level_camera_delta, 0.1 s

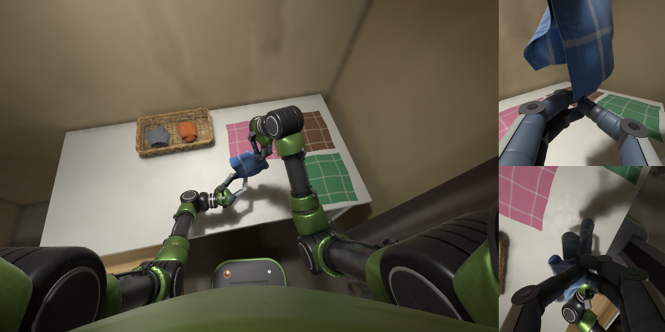R 30 662 403, -7 100 -4, 60 0 -80, 0, tips 0 -6 142, 12 7 145, -12 6 145. L -20 821 384, 71 -5 71, 71 6 -70, 0, tips 0 4 143, 12 -5 145, -12 -2 145. Base. Head -3 62. Camera 1814, 0 88 47, 100 0 0

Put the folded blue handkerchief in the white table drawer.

R502504500t500509496i500492497m500493497 L483491495502499510500t500489494i500510495m500509496 B500500500
